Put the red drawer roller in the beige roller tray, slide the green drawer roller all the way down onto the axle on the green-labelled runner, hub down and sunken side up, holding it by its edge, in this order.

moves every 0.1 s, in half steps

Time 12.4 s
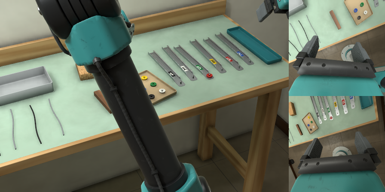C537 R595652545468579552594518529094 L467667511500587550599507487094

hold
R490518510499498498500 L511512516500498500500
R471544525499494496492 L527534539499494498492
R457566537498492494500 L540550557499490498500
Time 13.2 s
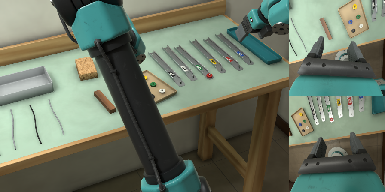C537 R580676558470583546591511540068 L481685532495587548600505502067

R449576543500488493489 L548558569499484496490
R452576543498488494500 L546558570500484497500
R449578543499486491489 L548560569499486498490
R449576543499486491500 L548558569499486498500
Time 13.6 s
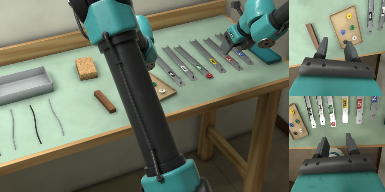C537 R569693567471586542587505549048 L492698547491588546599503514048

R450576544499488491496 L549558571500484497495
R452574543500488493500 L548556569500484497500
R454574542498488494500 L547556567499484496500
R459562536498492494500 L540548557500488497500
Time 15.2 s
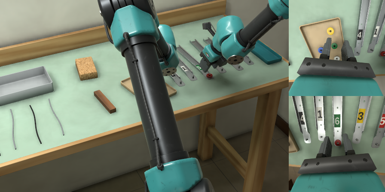C537 R555717580473589538582500558030 L505717567487589544596500528029

R497532500 L494534502
R499526498 L497530500
R500518500 L500522500
R501510502 L500510500
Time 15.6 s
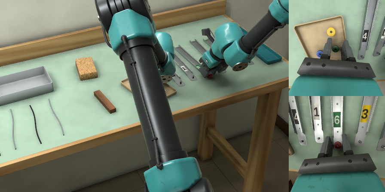C537 R554723580473589538582500558029 L505723568487589544596500528029

R500504500 L500504500
hold
hold
R500498500500500500490 L500500500500500500490
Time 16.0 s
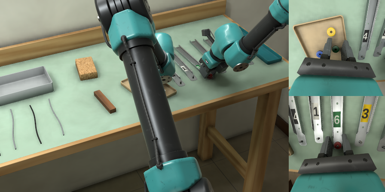C537 R554723580473589538582500558029 L505723568487589544596500528029

hold
R500500500
hold
R500500500 L500498500
R500492500500500500497 L500492500500500500497
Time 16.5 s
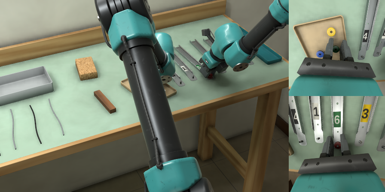C537 R554723580473589538582500558022 L505723568487589544596500528021

R500484500 L500484500
R500474500 L500474500
R500470500 L500468500
R500468500 L500468500
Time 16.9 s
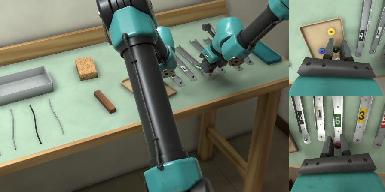C537 R554717580473588538582500558022 L505717568487589544596500528021

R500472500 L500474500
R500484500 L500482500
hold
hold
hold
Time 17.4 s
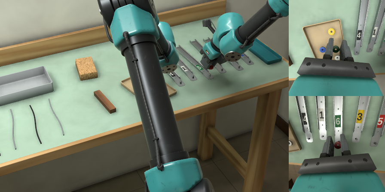C537 R555714580473588538582500558022 L505714568487589544596500528021

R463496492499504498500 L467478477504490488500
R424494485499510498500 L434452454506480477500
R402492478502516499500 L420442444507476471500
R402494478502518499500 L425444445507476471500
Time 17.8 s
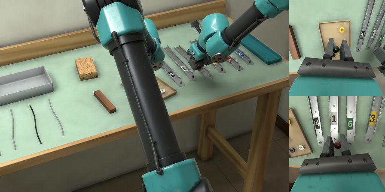C537 R541713577476589540586500551022 L493706560494588546591485539021

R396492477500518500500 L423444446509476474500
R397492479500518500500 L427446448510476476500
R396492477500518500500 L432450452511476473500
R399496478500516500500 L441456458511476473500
